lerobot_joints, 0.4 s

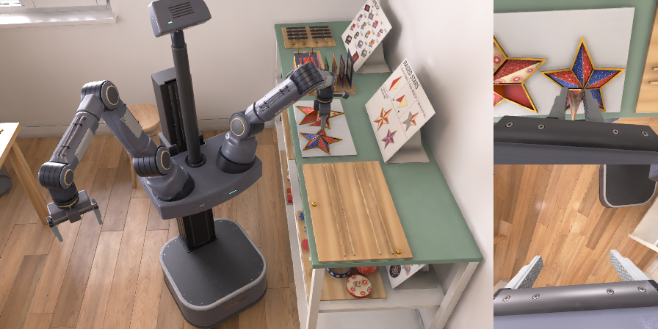R joints 41 -2 -1 86 -15 83 -42, 284 -515 292, 0 0 -100, 0 100 0, 110. L joints 18 33 -92 109 47 58 108, 87 574 98, 2 1 -100, 81 -59 1, 25. Torso joints 535. Base. Camera 1306 -501 1355, -64 36 -68, 51 86 -3
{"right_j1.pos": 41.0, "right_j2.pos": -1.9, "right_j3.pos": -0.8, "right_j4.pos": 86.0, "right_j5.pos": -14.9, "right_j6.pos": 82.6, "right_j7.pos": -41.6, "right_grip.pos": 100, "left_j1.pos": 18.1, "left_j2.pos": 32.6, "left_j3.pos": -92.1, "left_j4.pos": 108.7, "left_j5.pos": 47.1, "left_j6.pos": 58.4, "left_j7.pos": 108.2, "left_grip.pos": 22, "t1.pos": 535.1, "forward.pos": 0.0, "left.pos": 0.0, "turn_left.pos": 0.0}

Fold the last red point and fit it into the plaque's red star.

{"right_j1.pos": 41.0, "right_j2.pos": -2.0, "right_j3.pos": -0.7, "right_j4.pos": 85.9, "right_j5.pos": -15.0, "right_j6.pos": 82.7, "right_j7.pos": -41.6, "right_grip.pos": 100, "left_j1.pos": 43.6, "left_j2.pos": 34.5, "left_j3.pos": -85.7, "left_j4.pos": 103.7, "left_j5.pos": 58.8, "left_j6.pos": 60.2, "left_j7.pos": 119.9, "left_grip.pos": 17, "t1.pos": 534.4, "forward.pos": 0.0, "left.pos": -0.1, "turn_left.pos": 0.0}
